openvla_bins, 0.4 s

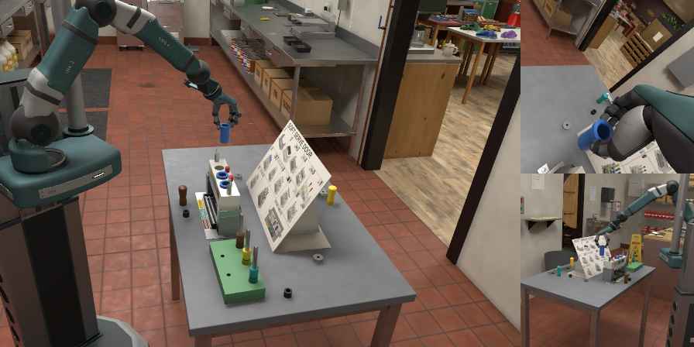R -124 -172 1534, -6 86 50, 79 -26 55, 32, tips 15 23 124, 22 69 125, 5 71 125. Base. Camera 1714, 7 -87 -49

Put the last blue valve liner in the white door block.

122 158 62 126 150 139 47 128 128 128 128 128 128 128 128 128 128 128 128
